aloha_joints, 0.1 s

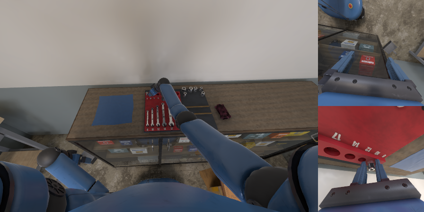R joints -15 48 41 20 -60 -37, 760 30 1046, 40 41 -82, -71 70 0, 27. L joints 54 -8 123 6 -111 -52, 278 450 1003, 12 0 -99, 0 100 0, 94. Torso joints 825. Base. Camera 105 -3 1743, 60 -3 -80, -5 -100 0
[0.940, -0.141, 2.147, 0.104, -1.930, -0.903, 1.00, -0.256, 0.839, 0.710, 0.345, -1.044, -0.637, 0.29, 0.825, 0.000, 0.000, 0.000]

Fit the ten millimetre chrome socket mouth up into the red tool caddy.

[0.940, -0.141, 2.146, 0.104, -1.931, -0.903, 1.00, -0.256, 0.839, 0.710, 0.345, -1.043, -0.637, 0.34, 0.825, 0.000, 0.000, 0.000]
